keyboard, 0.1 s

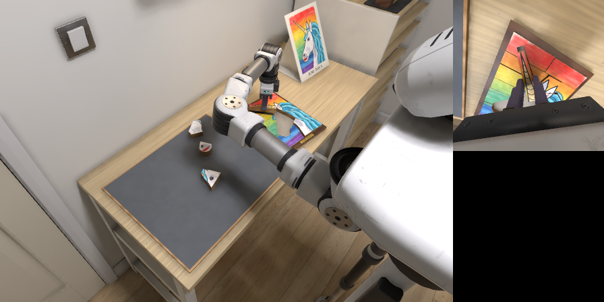R 151 783 951, -1 100 0, 13 0 99, 19. Base. Camera 842, 0 74 67, 100 0 0

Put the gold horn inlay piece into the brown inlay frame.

> f2 k1 x2
